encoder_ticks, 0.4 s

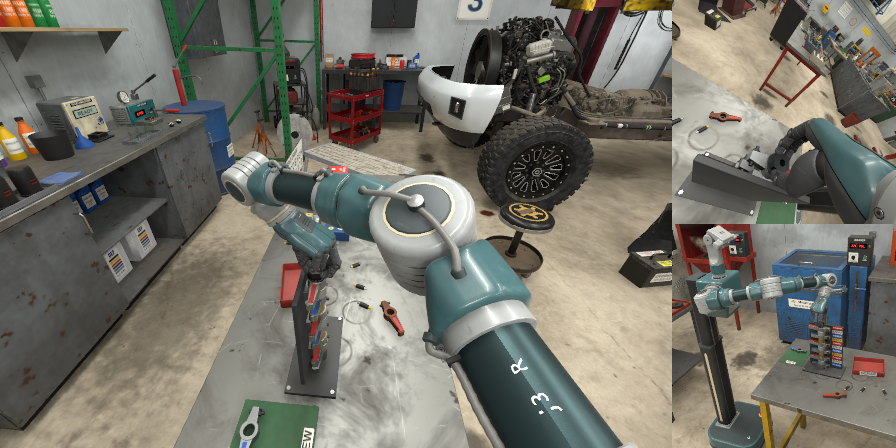R joints 103 -10 -112 46 99 -115 151, 599 40 1103, 0 0 -100, -22 -98 0, 20, tips 16 27 124, 24 62 125, 6 64 125, -10 43 56, -22 42 50. Torso joints 767. Base. Camera 147 1 1508, 84 0 -55, 0 -100 0
3219,1940,772,2567,3172,738,3766,20,16,27,124,24,62,125,6,64,125,-10,43,56,-22,42,50,767,0,0,2048

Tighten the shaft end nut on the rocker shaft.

3225,1936,758,2563,3196,739,3780,6,16,32,123,23,60,125,6,62,125,-10,42,56,-21,41,51,767,0,0,2048
